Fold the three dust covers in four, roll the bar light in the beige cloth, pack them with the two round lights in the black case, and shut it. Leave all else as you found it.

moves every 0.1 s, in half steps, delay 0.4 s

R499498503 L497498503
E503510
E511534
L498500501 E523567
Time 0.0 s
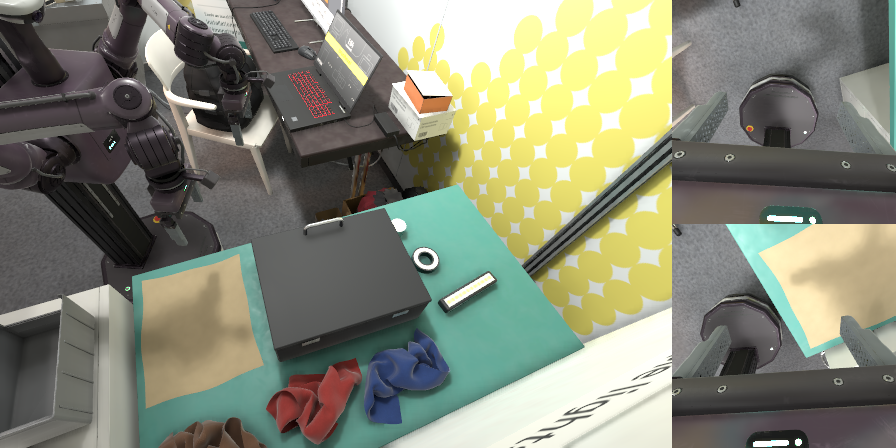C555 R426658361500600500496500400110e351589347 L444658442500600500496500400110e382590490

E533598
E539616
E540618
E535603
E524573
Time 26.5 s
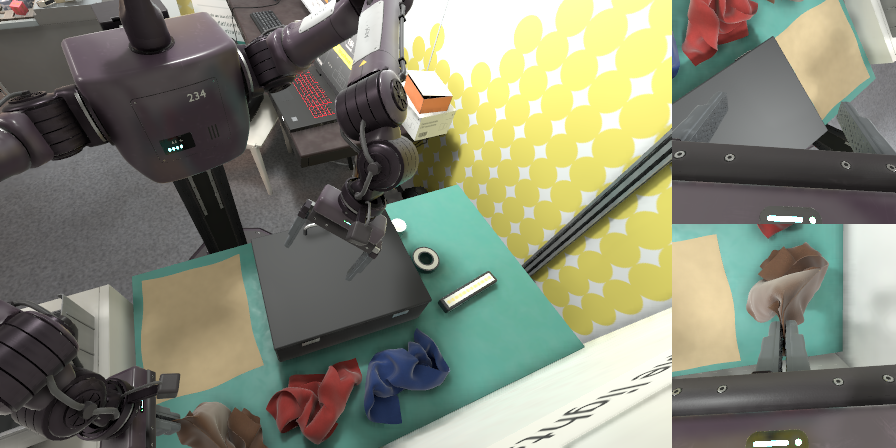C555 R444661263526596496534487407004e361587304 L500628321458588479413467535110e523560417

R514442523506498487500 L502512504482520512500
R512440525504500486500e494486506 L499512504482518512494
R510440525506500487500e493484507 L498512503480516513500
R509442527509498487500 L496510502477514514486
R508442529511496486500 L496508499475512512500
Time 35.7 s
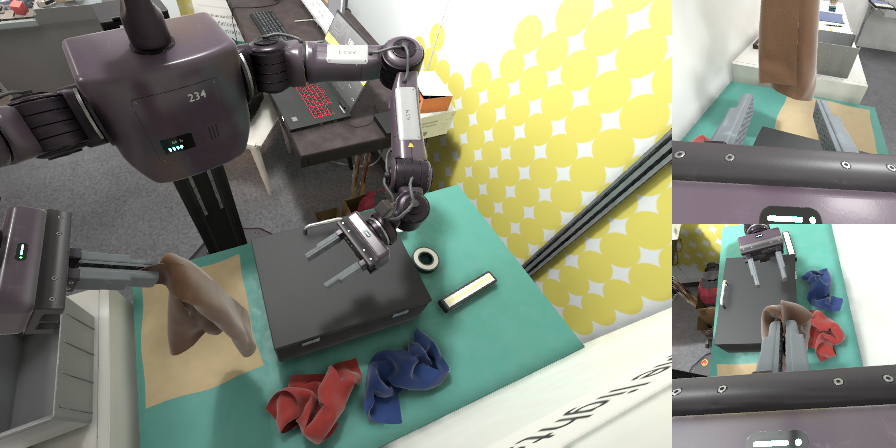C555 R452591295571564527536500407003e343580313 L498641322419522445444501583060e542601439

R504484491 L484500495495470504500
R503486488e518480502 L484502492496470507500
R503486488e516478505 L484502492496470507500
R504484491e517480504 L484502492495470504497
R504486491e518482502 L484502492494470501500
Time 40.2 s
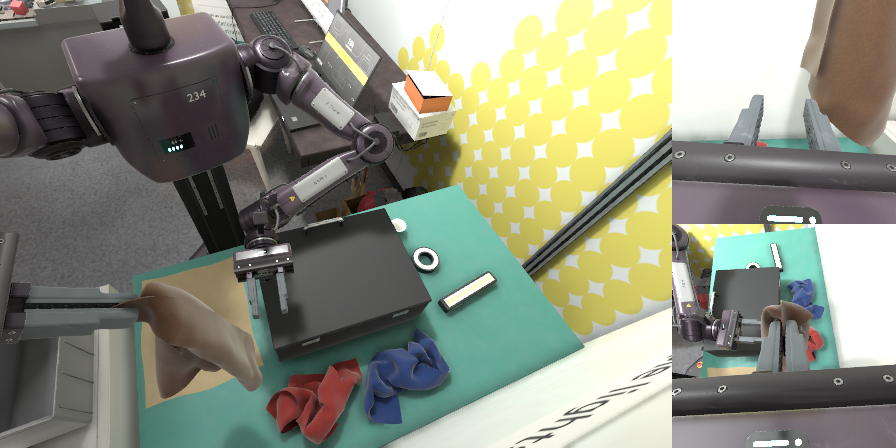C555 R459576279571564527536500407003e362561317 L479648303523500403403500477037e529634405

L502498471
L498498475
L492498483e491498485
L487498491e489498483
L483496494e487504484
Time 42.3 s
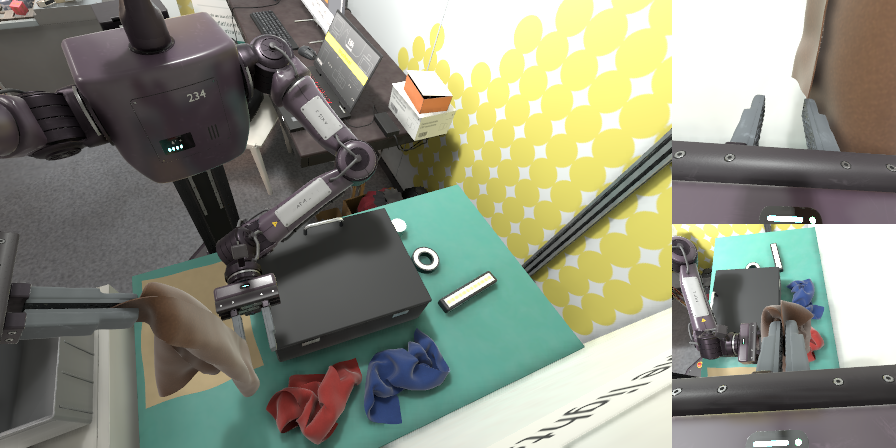C555 R459576279571564527536500407003e362561317 L476648287534500406406500466037e518636392

L501468503e496516507
L501470503e496514507
L501474503e497508505
hold
hold
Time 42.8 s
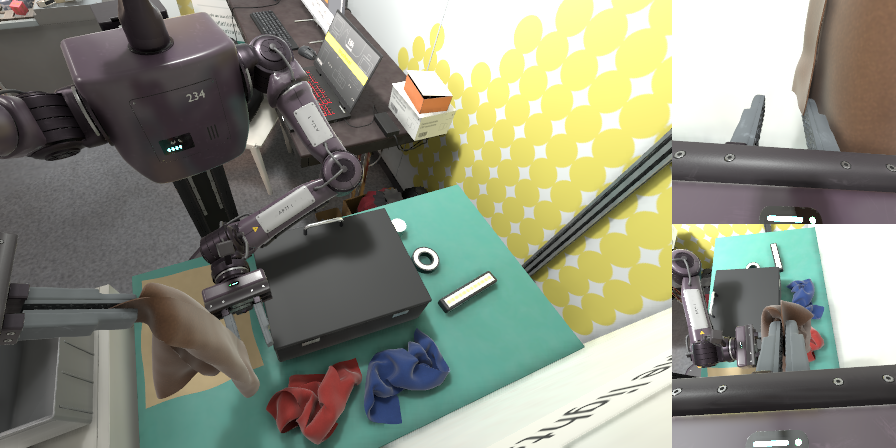C555 R459576279571564527536500407003e362561317 L475643287543500410410500457037e510640387

hold
hold
hold
hold
hold
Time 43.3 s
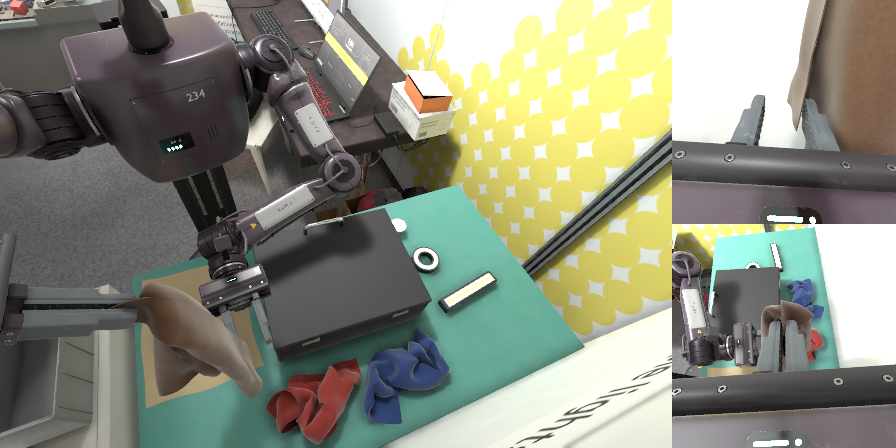C555 R458576279571564527536500407003e362561317 L475639287543500410410500457037e510642388

hold
hold
hold
hold
hold
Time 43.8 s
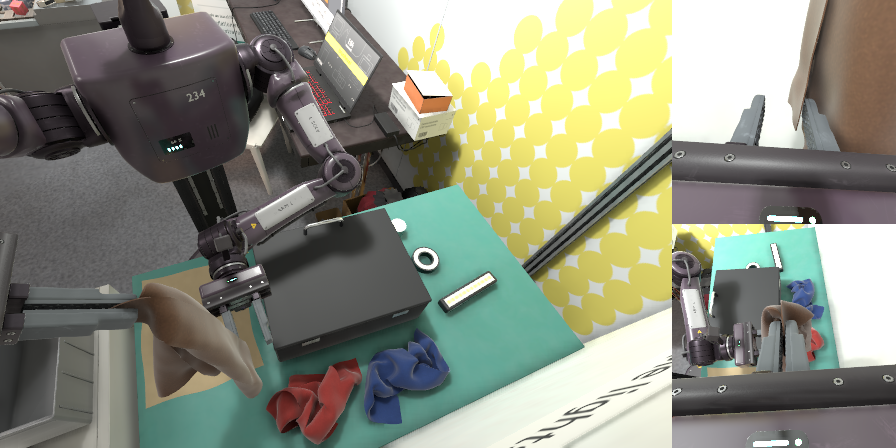C555 R459576279571564527536500407003e362561317 L475639287543500410410500457037e510642388

hold
hold
hold
hold
hold
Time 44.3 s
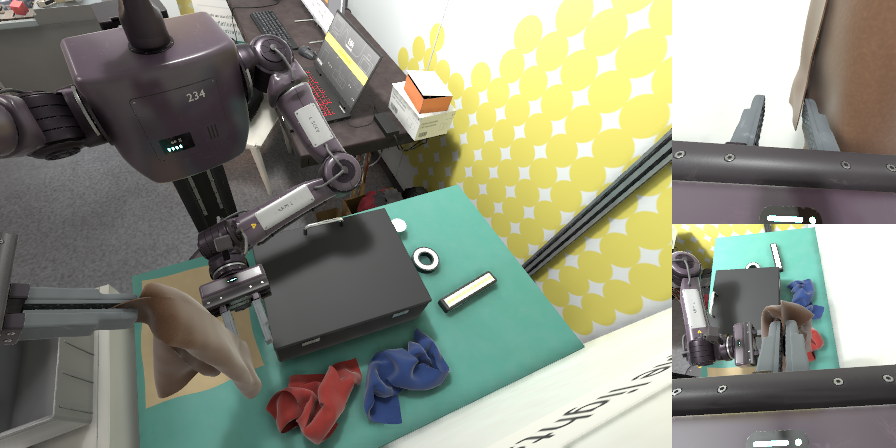C555 R459576279571564527536500407003e362561317 L475639287543500410410500457037e510642388

hold
hold
hold
L501496503500500500463
hold
L499498504
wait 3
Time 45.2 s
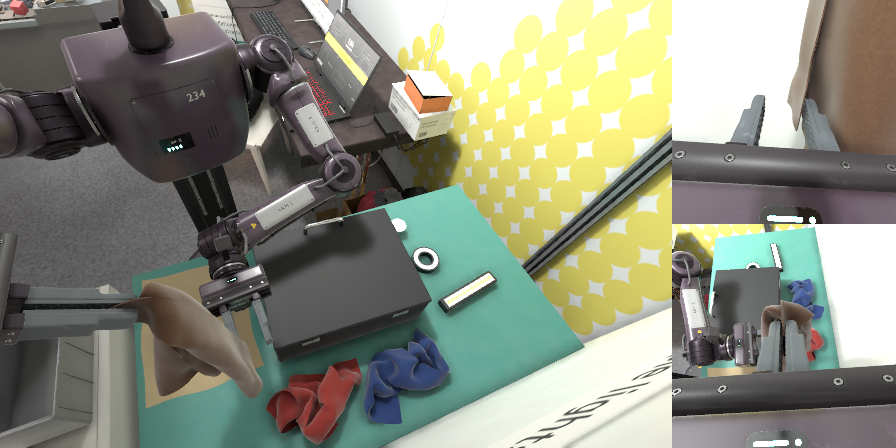C555 R459576279571564527536500407003e362561317 L476639287543500410410500457037e510642388

hold
hold
hold
hold
hold
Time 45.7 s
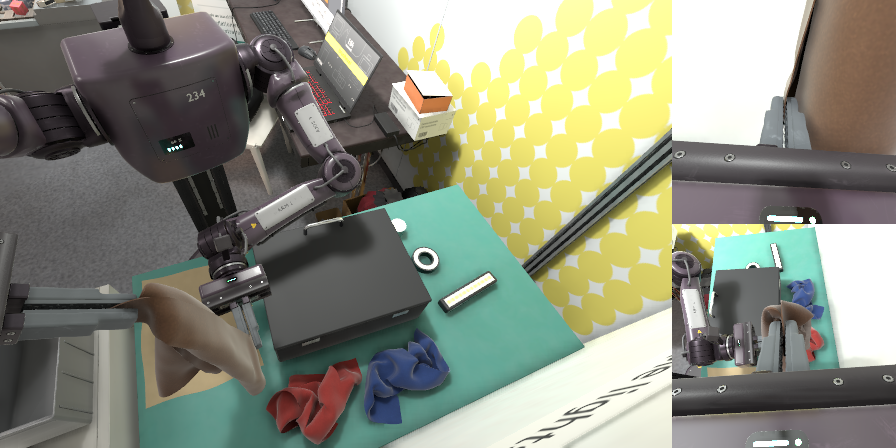C555 R459576279571564527536500407003e362561317 L475639287543500410410500457002e510642388

hold
hold
hold
hold
hold
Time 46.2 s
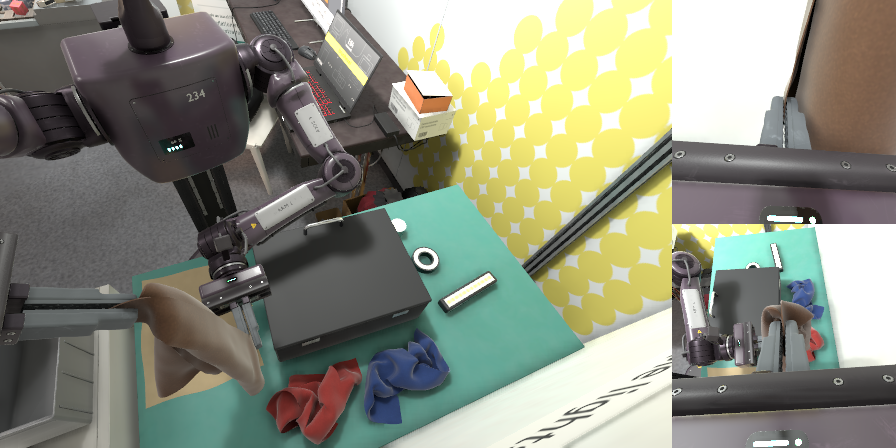C555 R459576279571564527536500407003e362561317 L475639287543500410410500457002e510642388

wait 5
R503498507 L508496505502506501500
R506498509 L516492508504512501500
R511500512496500502500 L525488514507520500500
R515502514 L530486517509526501500
R515500514496500502500 L530486520512530500500
R511502512494500501500 L529486521512530500500
R510502514 L528488523512530500500e545488589
R508502513497500501500 L527488520512530500500
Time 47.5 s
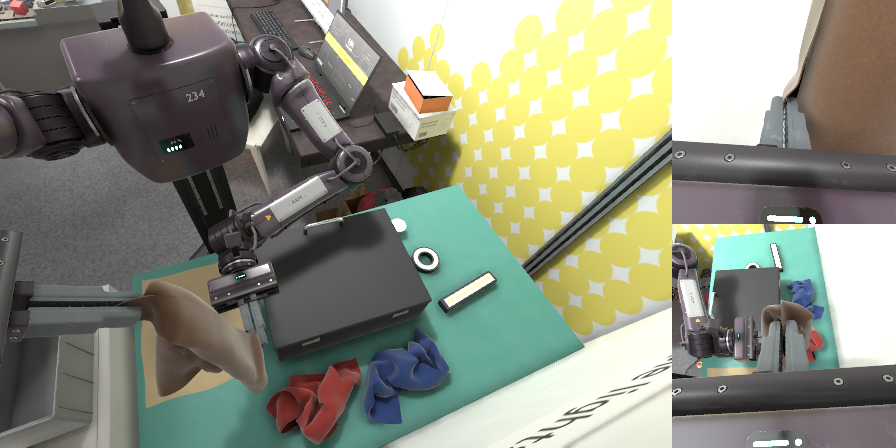C555 R460576279571565527536499407003e362561317 L479638287535503406406501465002e518641396

R508502513496500502500 L527490520512530500500
R512502515496500502500 L529490521513530499500
R512504515496500502500 L529488521513528499500
R509504515 L529488521512528500500
R509504515497500501500 L526488522512528500500
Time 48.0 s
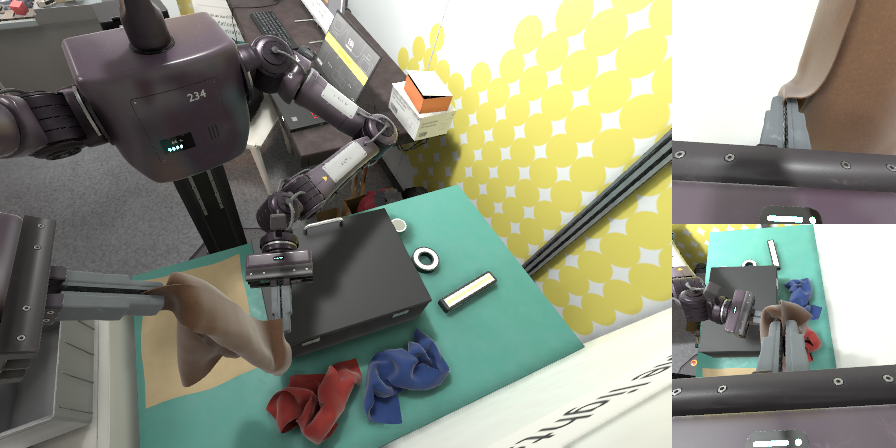C555 R463577282570567524536497407003e363562317 L487634292509513401400503491002e533638420

R507504514496500499500 L526488522513528499500
R507504514494498501500 L526488522513528499500
R509504515 L526488522513528499500
R511504517496500502500 L528488523509526494500
R509506515495502504500 L530486524505524489500
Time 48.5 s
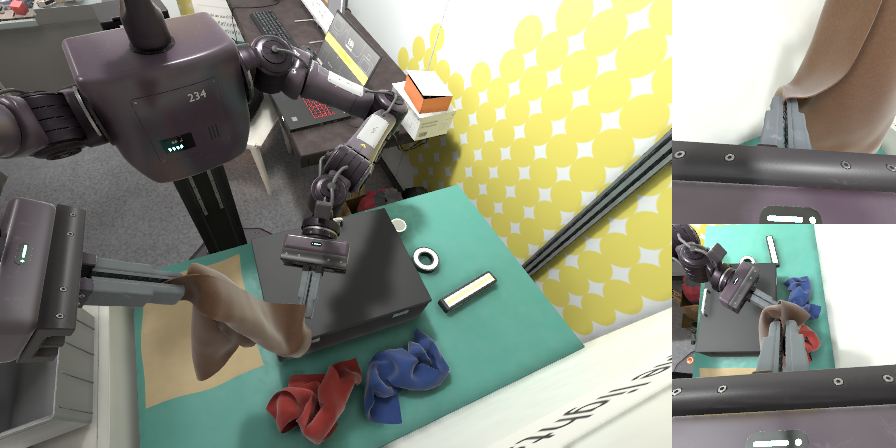C555 R467578285569569522536494407003e363562316 L495632298483525405402503518002e539629432

R506506516493500503500 L528486523504522483500
R506508516493500503500 L528488523501520479500
R505510515496502502500 L526490522499518476500
R504512517495502504500 L526490522499518476500
R504512517495500504500 L526488522500520478500
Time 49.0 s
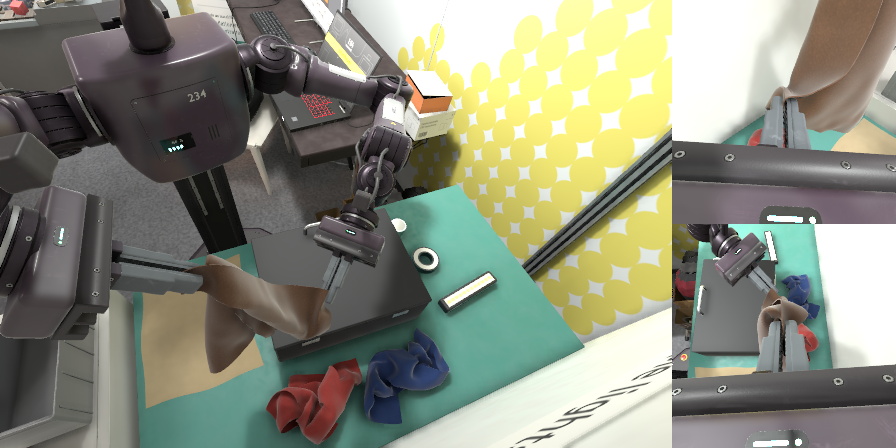C555 R469580289567571519536491407003e363562316 L503629304461535415410505543002e541622436

R505512518493500503500 L528490523500520478500
R504514519493500503500 L527490525499518476500
R504516519495500504500 L527488525499518476500
R504516519495502504500 L526488526499520476500
R505518522495502504500 L524490525501520477500e503466488
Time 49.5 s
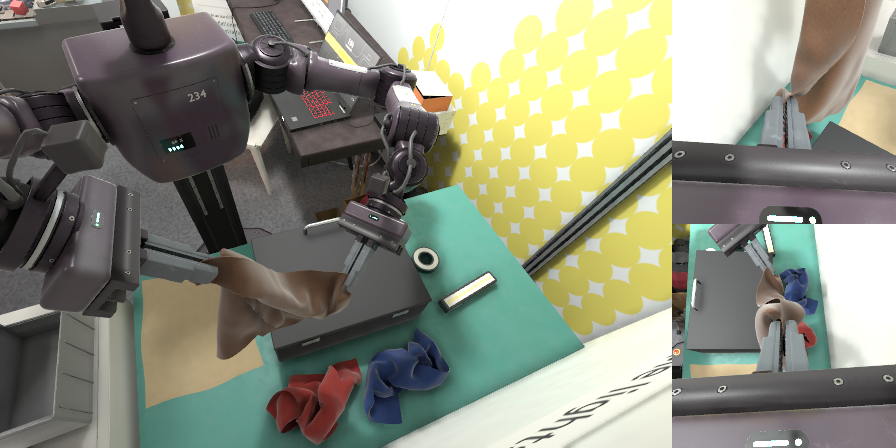C555 R471583293565574515536487408003e363562316 L511626310454544423422522559002e542615437

R503518521493500503500 L525490524501518477500
R503518521493500503500 L526488526499518476500
R505520522496500502500 L523488527499520476500
R506520523495500504500 L523486527501518477500
R506522523492502505500 L526486526503514478500e497462491
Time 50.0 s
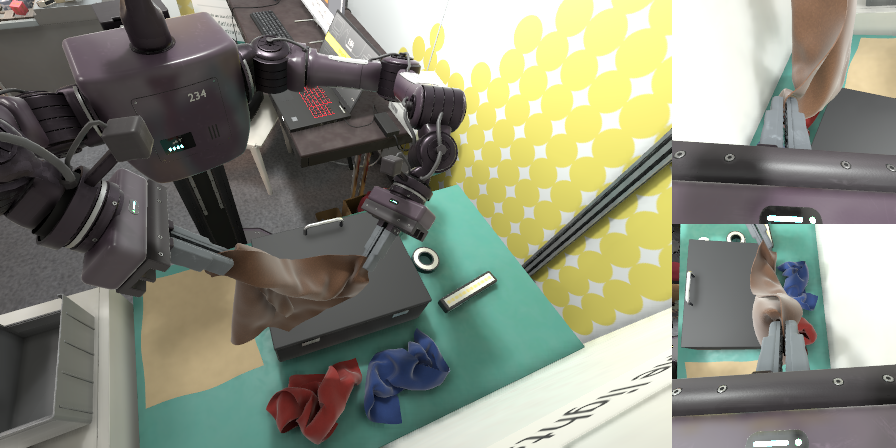C555 R474588298562577510536483408003e363563316 L520623316452554431441538571002e543608436

R505524525492502505500e508496503 L525486528505508477500e495458497
R504528527490502505500e508494503 L527484532510498478500e494458501
R504530527488502507500e513494502 L526484534513490477500e493456503
R506536528488504507500e516496501 L525484535515488477500e492456505
R508540529487504506500 L525484535515486477500e491458503
